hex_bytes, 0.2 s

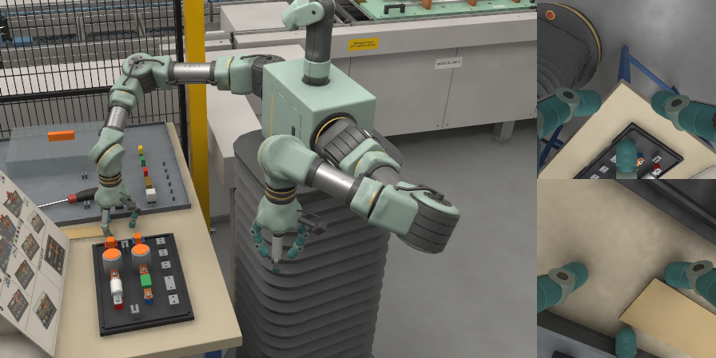R -398 1152 1474, 0 100 0, -96 0 -27, 66, tips 0 -41 147, 36 20 146, -35 20 146. L 41 868 1021, 0 100 0, -8 0 -100, 44, tips 0 30 146, 26 -15 146, -26 -15 147. Base. Camera 2027, 1 56 83, 100 -3 0

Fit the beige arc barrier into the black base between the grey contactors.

8008088068008008008B280081C7FC7D27E77FE8127F2801800800800800800800AF9800800800800800800800800800800800800
